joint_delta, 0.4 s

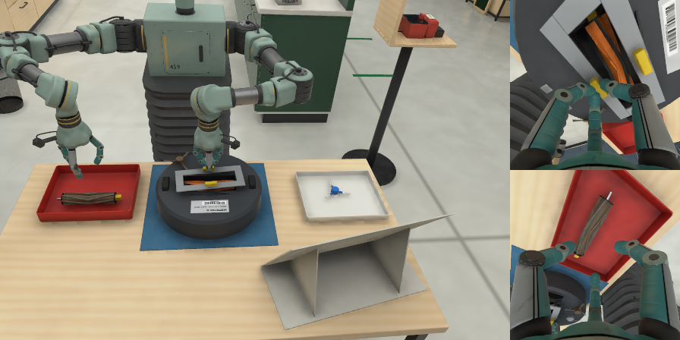R joints 103 52 -103 101 -115 103 16, 496 -304 946, 0 0 -100, -100 1 0, 66, tips 0 -41 147, 35 20 147, -35 20 147. L joints 90 23 -90 102 -126 110 42, 478 68 917, 0 0 -100, 100 -1 0, 5, tips 0 16 145, 2 -5 145, -7 -5 143. Torso joints 331. Base. Camera 1431 58 1720, -75 12 -65, 11 99 6

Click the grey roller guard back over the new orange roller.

R500500500500500500500501t500500500i500500500m500500500 L496492489461529496427525t500472481i470521467m529517474 B500500500
